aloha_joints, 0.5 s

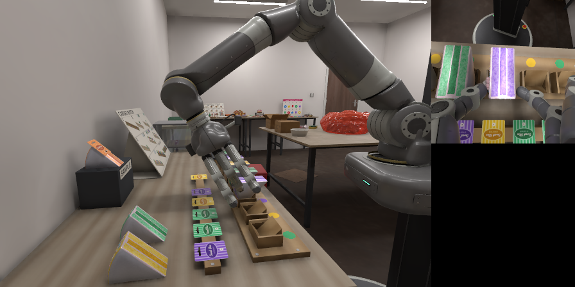R joints -3 37 17 90 -38 102 -118, 506 126 859, -49 -10 -86, -28 96 5, 51, tips 0 -41 176, 30 113 167, 0 34 178, -30 110 167. Torso joints 619. Base. Camera 453 682 1071, 18 -96 -19, -98 -18 -1
[-0.049, 0.646, 0.295, 1.563, -0.670, 1.789, -2.054, 0.34, 0.000, -0.041, 0.176, 0.030, 0.113, 0.167, 0.000, 0.034, 0.178, -0.030, 0.110, 0.167, 0.619, 0.000, 0.000, 0.000]

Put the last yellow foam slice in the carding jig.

[-0.049, 0.619, 0.298, 1.555, -0.681, 1.824, -2.069, 0.35, 0.000, -0.040, 0.176, 0.030, 0.119, 0.162, 0.000, 0.036, 0.178, -0.030, 0.124, 0.157, 0.619, 0.000, 0.000, 0.000]
